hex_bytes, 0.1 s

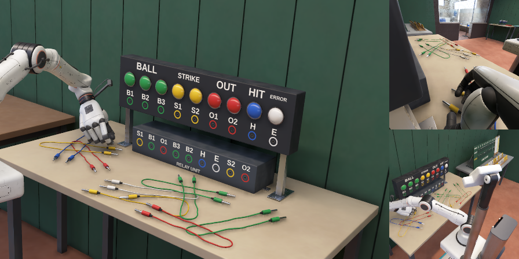R -280 725 2024, 51 86 3, 7 -1 -100, 26, tips 23 33 154, 24 99 156, 9 62 105, -14 57 94, -31 55 85. Base. Camera 755, 2 30 95, 100 -7 0

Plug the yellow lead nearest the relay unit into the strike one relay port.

7C381383A81B7F57F7D958158557FD8007CC801800800800800800800800800800800800800
